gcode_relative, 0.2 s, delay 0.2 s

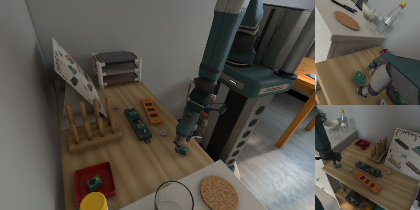R 434 214 820, -1 2 -100, 90 43 0, 38, tips 15 11 124, 15 83 125, 6 44 74. Camera 727 548 1298, -36 -73 -58, -92 39 8

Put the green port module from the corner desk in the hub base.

G91 G1 X-0.2 Y0.2 Z-4.6 A0.0 B0.0 C0.0 S28.9
M100 (thumb) 0.0 1.2 0.0
M100 (index) 0.0 -2.5 0.0
